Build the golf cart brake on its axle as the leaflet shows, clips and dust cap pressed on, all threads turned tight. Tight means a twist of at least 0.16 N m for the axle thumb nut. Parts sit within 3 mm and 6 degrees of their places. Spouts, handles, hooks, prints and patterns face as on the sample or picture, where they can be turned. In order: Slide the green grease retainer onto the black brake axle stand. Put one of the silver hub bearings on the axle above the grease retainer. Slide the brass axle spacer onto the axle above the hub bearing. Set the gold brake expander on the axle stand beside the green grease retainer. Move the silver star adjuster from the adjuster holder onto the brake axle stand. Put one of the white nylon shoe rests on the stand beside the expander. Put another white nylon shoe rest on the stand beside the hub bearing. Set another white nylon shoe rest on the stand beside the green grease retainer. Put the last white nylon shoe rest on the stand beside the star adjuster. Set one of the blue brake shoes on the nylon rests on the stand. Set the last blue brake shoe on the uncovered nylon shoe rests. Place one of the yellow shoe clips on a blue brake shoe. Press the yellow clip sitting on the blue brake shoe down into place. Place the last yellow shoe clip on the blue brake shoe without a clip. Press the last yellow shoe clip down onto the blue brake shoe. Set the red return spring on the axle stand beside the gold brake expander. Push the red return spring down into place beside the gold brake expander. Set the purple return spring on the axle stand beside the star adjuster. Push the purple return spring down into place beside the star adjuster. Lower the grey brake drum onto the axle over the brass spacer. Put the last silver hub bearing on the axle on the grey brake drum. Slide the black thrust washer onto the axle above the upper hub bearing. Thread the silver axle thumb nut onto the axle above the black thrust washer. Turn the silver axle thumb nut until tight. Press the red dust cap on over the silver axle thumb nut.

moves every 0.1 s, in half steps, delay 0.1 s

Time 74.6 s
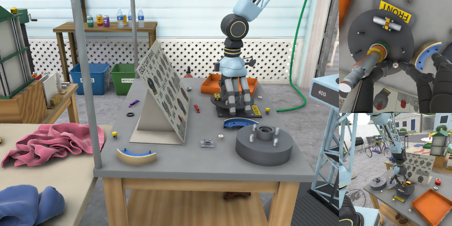C526 R559625522500600501528501404015t500480676i530601673m500518678r470602673e633467529

Rt500493500i500518489m500506500r500516490
Ri500517488r500514490
R500496500t500496500i500512491r500509493
R500486500i500508493r500508493
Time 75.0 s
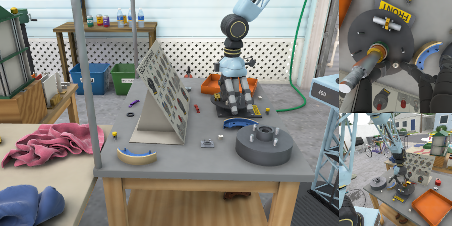C526 R559625522500600501528501404026t500474676i530619662m500523678r470615665e633467529

R498470490500506500500m500502500r500510491
R493454474500514500500t500501500m500501500
R486458449500520500500t500501500i500505496m500499500r500505496
R477474423500526500500i500505496m500499500r500505496
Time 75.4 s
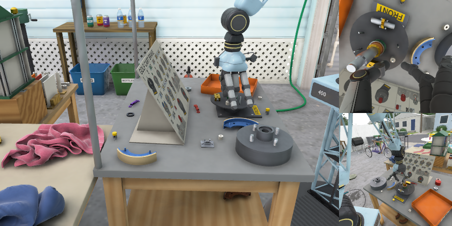C526 R557617517499600501519501402028t500474676i530620661m500525678r470621661e637465525

R472496405498528500500r500505496
R470508399498526500500r500502498
R472516401500526500500
R472522403500526500500
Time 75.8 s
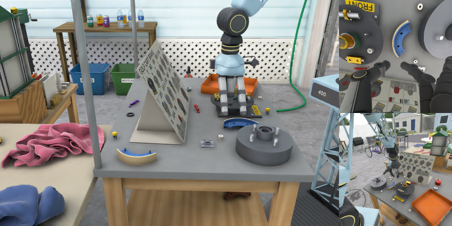C526 R551618497500600501499501400026t500474676i530625657m500524678r470624657e631468518

R473530411498524500500
R477538423498524502500
R484542445498520502500
R493542472498512502500
